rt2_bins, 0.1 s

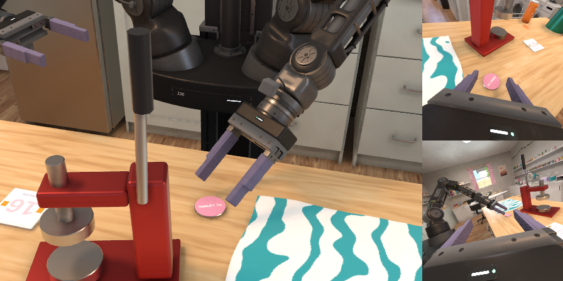R 417 -240 194, 25 97 -7, 96 -25 -8, 110. L 580 123 45, 61 -48 -63, -62 -78 0, 76. Camera 1233 286 567, -81 -22 -54, -26 97 0

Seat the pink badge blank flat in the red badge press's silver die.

0 128 128 128 128 128 128 0 128 128 128 128 128 128 79
